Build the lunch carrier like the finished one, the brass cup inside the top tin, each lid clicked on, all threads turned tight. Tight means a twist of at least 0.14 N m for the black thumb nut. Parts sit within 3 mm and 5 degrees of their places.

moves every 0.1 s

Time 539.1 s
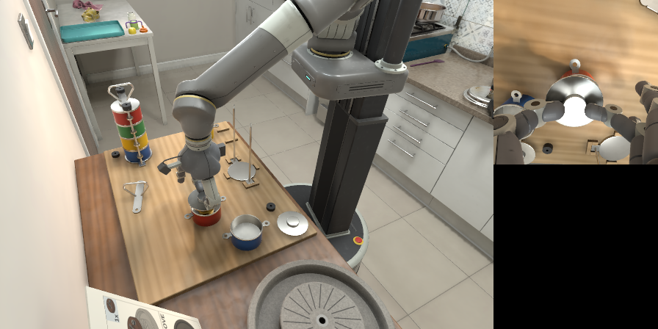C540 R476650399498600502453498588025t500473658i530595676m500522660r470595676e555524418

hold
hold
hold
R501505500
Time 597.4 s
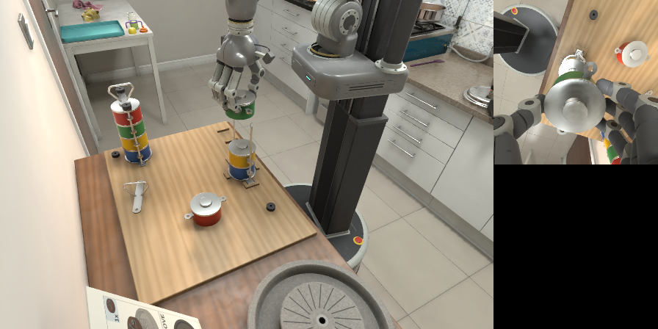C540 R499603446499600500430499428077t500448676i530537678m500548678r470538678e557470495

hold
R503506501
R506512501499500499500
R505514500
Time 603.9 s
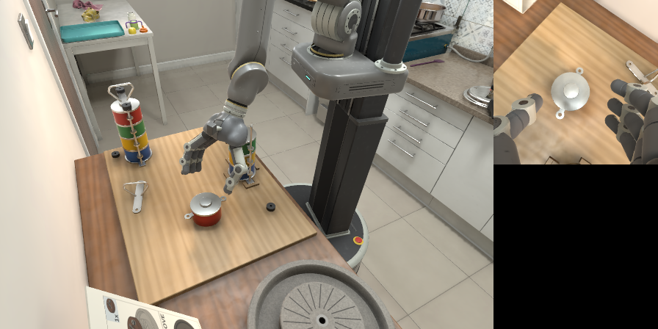C540 R480641406464585461418491556098t500438676i530559679m500559678r470560678e523491465

R496513491506504491500
R494506493512501488500
R496503492514499488500
R495503492514499488500
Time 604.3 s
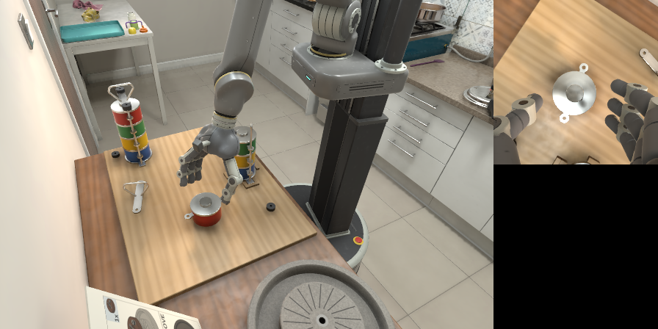C540 R479646402478594475418496558098t500438676i530559679m500559678r470560678e529495454

R494503494514500488500e511517470
R494505495514500488500e502522473
R494508495514500488500
R497507496511500491500
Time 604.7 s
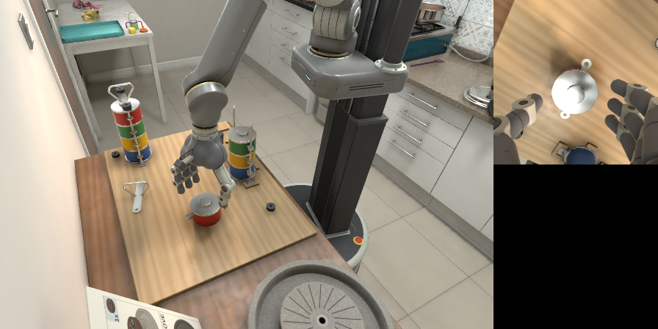C540 R476648400496600495418499557098t500438676i530559679m500559678r470560678e530504441

hold
R500500501501500499500
hold
hold
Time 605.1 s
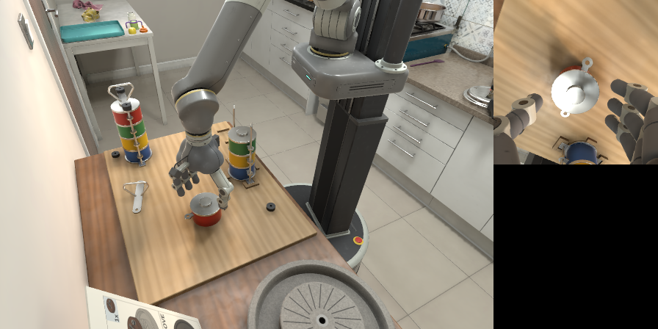C540 R476649400500600500418500557098t500438676i530559679m500559678r470560678e530507439

R500509500
R500517501
R499520500
R499518499
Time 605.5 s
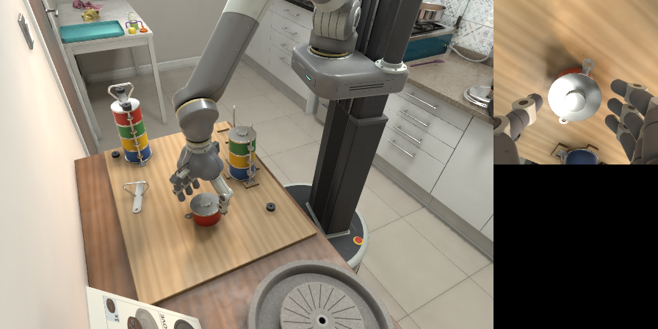C540 R476655400500600500418500557098t500438676i530559679m500559678r470560678e528511437

R501514500
R501510500
R500506500
hold
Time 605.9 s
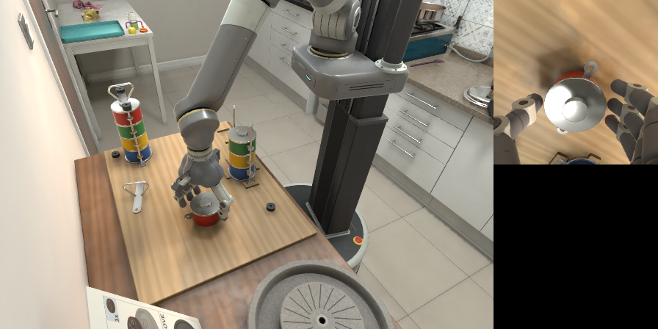C540 R476660400500600500418500557098t500438676i530559679m500559678r470560678e526514436

hold
Rt500505500i500497500m500496500r500496500
Rt500506500i500496500r500495500
Rm500495500r500495500
Ri500496500m500495500r500495500
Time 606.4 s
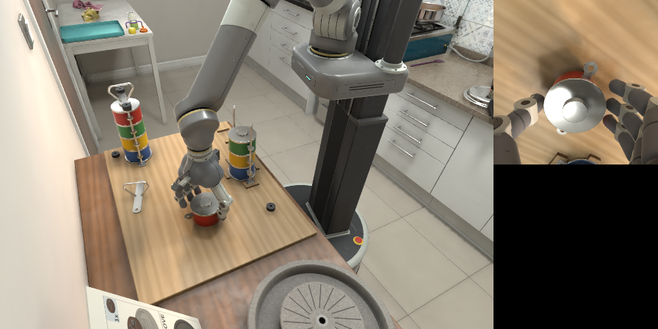C540 R476660400500600500418500557089t500443676i530556679m500555678r470555678e526514436

Ri500496500m500495500r500495500
Rt500502500i500496500m500495500r500495500
Rt500504500i500496500m500495500r500495500
Rt500505500i500495500m500495500r500495500
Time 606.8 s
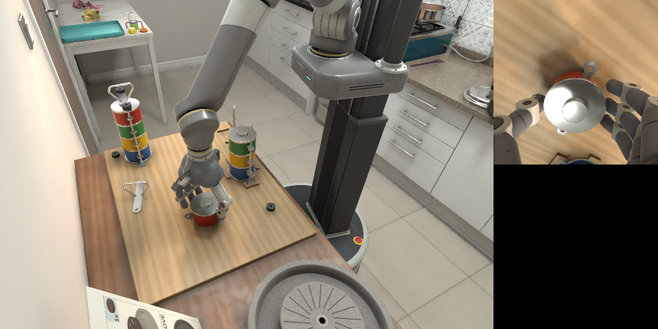C540 R476660400500600500418500557082t500445676i530552679m500550678r470550678e526514436

Rt500501500i500495500m500500499r500495500
Rt500499500i500495500r500495500
Ri500495500r500495500
Ri500495499r500495500
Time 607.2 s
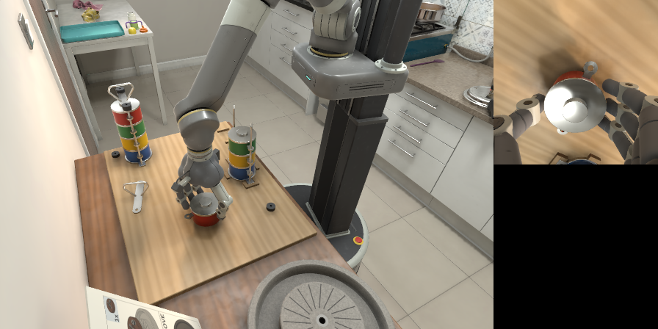C540 R476660400500600500418500557082t500445676i530546679m500551678r470544678e526514436

Ri500495500m500500501r500495500
Ri500495500r500495500
Ri500495500r500495500
Ri500495500r500499500
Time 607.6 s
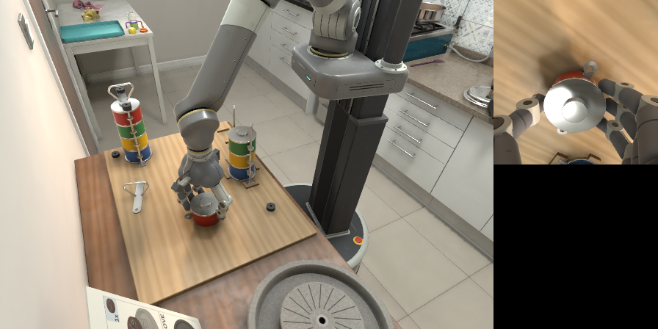C540 R476660400500600500418500557083t500444676i530540678m500551678r470539678e526514436

Ri500495500
Ri500499500
Rt500510499i500496499m500495499r500495499
Rt500520498i500492498m500490499r500490498
R500499500t500527496i500487497m500487498r500486497
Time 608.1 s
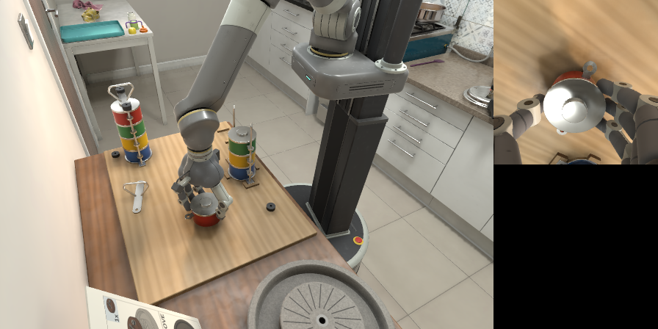C540 R476660400500600500418500557078t500447675i530538678m500548678r470538678e526514436

R500496500m500488499
R500493500t500526496i500485497m500486499r500484497
R500489501
R500485501
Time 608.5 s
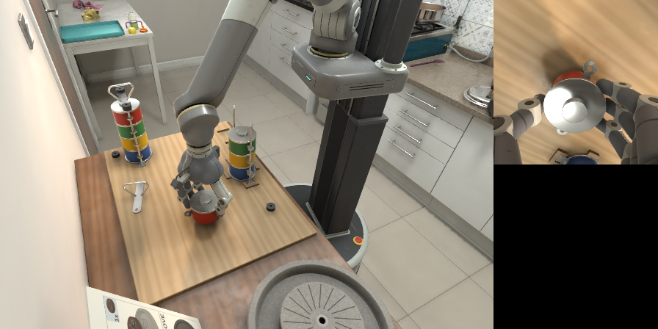C540 R476657400500600500418500557077t500448675i530537678m500548678r470538678e527512437

R501479500
R501477500
R500485500
hold
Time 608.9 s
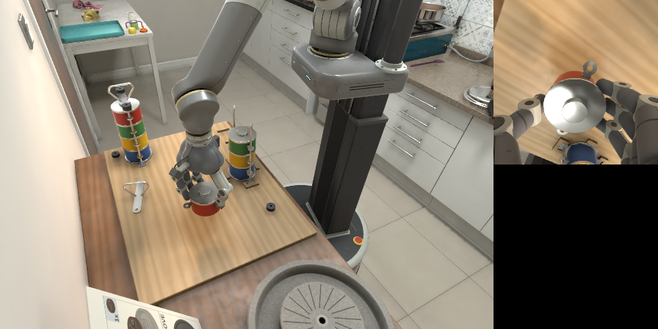C540 R476649400500600500418500557077t500448675i530537678m500548678r470538678e530507439

hold
hold
R500485505500507500500
R500470510500514500500
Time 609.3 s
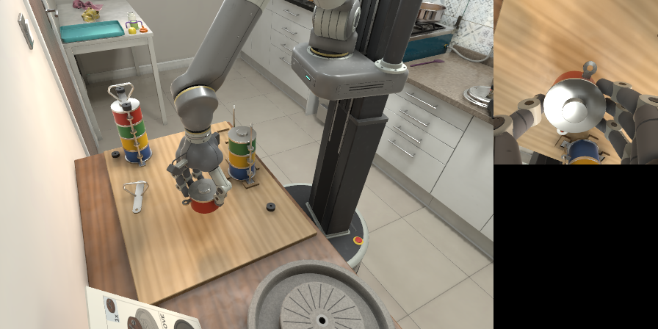C540 R476646401500600500422500563077t500448675i530537678m500548678r470538678e531506440

R501466513500517500500
R501469515500518499500
R500472514500519499500
R501474515501518500500
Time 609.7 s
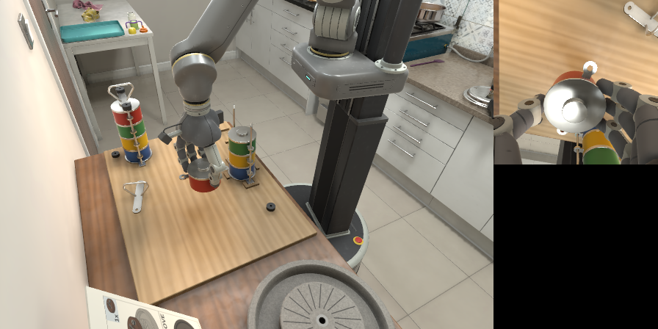C540 R476632407500600499443501582077t500448675i530537678m500548678r470538678e537497445

R502475515501518500500
R502476515500518500500
R502477516500518499500
R502478516500518499500
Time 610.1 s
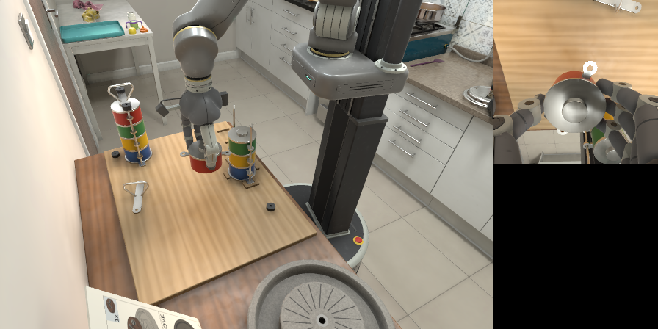C540 R477622414500600499468501595077t500448675i530537678m500548678r470538678e543490450

R503479516501518500500
R504480517501518500500
R505481517501517500500
R505481518500517499500
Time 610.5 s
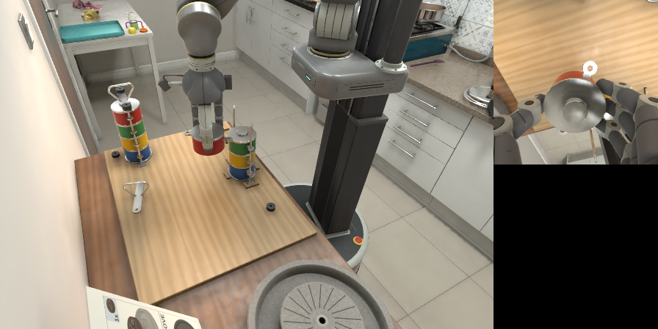C540 R479613421500600500495500600077t500448675i530537678m500548678r470538678e549484456

R506482519500518499500
R508483519501518500500
R510485519501518500500
R512486519501518500500
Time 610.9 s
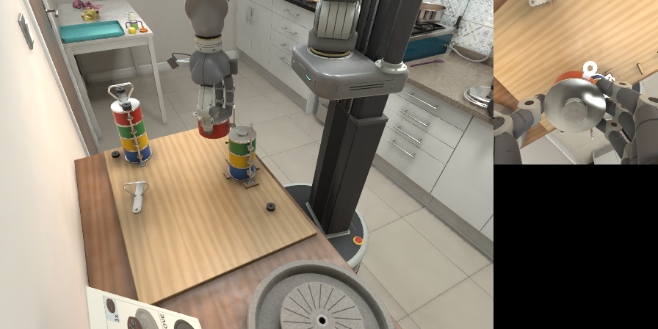C540 R483606430500600500523500597077t500448675i530537678m500548678r470538678e554479463

R513487520501517499500
R515489521500517499500
R519491521500518500500
R522493520501518500500
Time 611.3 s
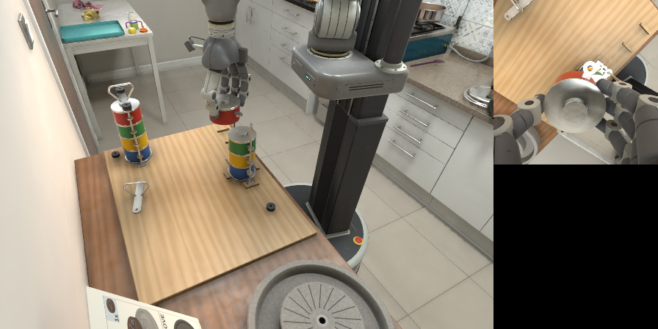C540 R491602439500600499549500587077t500448675i530537678m500548678r470538678e560474473

R525496519501517499500
R526500518501517499500
R524503514501515500500
R520505510501511500500
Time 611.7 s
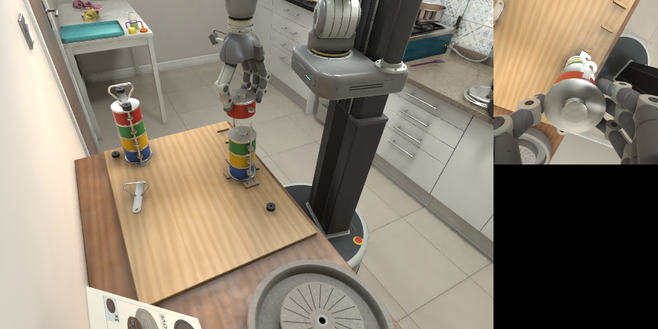C540 R501602446500600500568500573077t500448675i530537678m500548678r470538678e564470486

R511504505500506500500
hold
hold
hold
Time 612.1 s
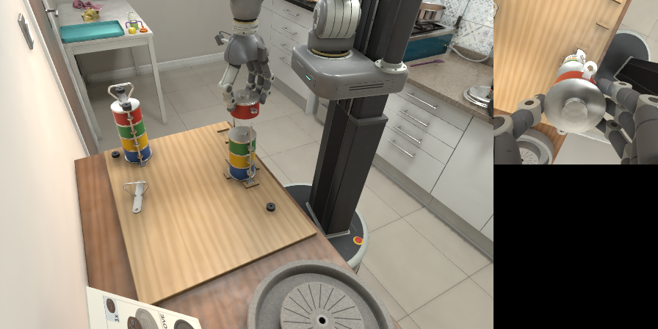C540 R503603447501600500571500571077t500448675i530537678m500548678r470538678e565469489

R498506501501499499500
R496513501
R496515499
R498513500
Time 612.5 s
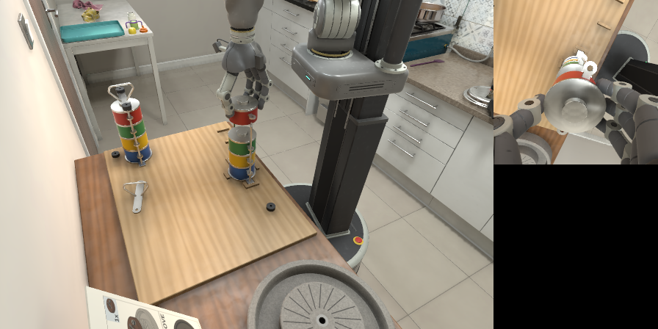C540 R502608447502600501570498571077t500448675i530537678m500548678r470538678e564471481

R500510501
R500508501
R500507500
R500506500
